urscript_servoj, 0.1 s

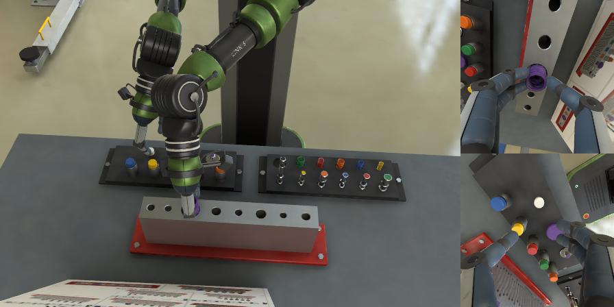R joints -4 -14 107 -21 -58 -147, 437 -232 105, 0 0 -100, -91 41 0, 55, tips 0 -36 146, 12 35 147, -12 35 147. L joints -35 40 43 -31 -58 -126, 638 -119 155, -4 0 -100, 99 14 -3, 24, tips 0 21 145, 12 -20 146, -12 -21 147. Torso joints 762. Base. Camera 1093 -9 861, -64 -4 -77, -7 100 0
servoj([-0.0636, -0.2439, 1.8616, -0.3621, -1.0047, -2.5577]) # right
rq_move(145) # right
set_thumb([0.000, -0.036, 0.146]) # right
set_index([0.012, 0.035, 0.147]) # right
set_middle([-0.012, 0.035, 0.147]) # right
servoj([-0.6173, 0.6975, 0.7505, -0.5342, -1.0047, -2.1967]) # left
rq_move(207) # left
set_thumb([0.000, 0.021, 0.145]) # left
set_index([0.012, -0.020, 0.146]) # left
set_middle([-0.012, -0.021, 0.147]) # left
set_torso([0.762])
set_base([0.000, 0.000, 0.0000])

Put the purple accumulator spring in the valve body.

rq_move(144) # right
set_thumb([0.000, -0.037, 0.146]) # right
set_index([0.012, 0.036, 0.147]) # right
set_middle([-0.012, 0.036, 0.147]) # right
servoj([-0.6174, 0.7129, 0.6891, -0.5500, -0.9645, -2.1686]) # left
rq_move(237) # left
set_thumb([0.000, 0.018, 0.144]) # left
set_index([0.012, -0.017, 0.146]) # left
set_middle([-0.012, -0.017, 0.146]) # left
